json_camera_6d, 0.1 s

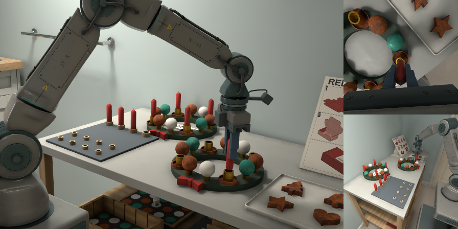R 154 99 1072, -2 96 28, 25 28 -93, 19. Base. Camera 491, 3 -96 -28
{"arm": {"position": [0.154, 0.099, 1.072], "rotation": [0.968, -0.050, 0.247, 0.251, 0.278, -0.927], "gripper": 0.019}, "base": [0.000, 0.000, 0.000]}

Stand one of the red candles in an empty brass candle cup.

{"arm": {"position": [0.154, 0.101, 1.072], "rotation": [0.968, -0.050, 0.247, 0.251, 0.278, -0.927], "gripper": 0.014}, "base": [0.000, 0.000, 0.000]}
